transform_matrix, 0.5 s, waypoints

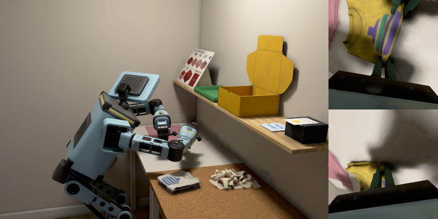R 534 -48 819, -12 41 -90, -2 -91 -41, 10. L 411 -43 820, 17 42 -89, 2 -91 -42, 10. Base. Camera -94 -1961 1636, 24 94 -25, 97 -25 1
right matrix: 0.993 -0.024 -0.118 0.534 0.027 -0.910 0.413 -0.048 -0.117 -0.414 -0.903 0.819; gripper: 0.010
left matrix: 0.986 0.022 0.168 0.411 -0.051 -0.908 0.416 -0.043 0.161 -0.418 -0.894 0.820; gripper: 0.010
base: 0.000 0.000 0.000

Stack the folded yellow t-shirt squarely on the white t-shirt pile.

right matrix: 0.992 -0.025 -0.122 0.535 0.028 -0.908 0.419 -0.046 -0.121 -0.419 -0.900 0.819; gripper: 0.004
left matrix: 0.985 0.024 0.170 0.412 -0.050 -0.906 0.420 -0.042 0.165 -0.422 -0.891 0.818; gripper: 0.004
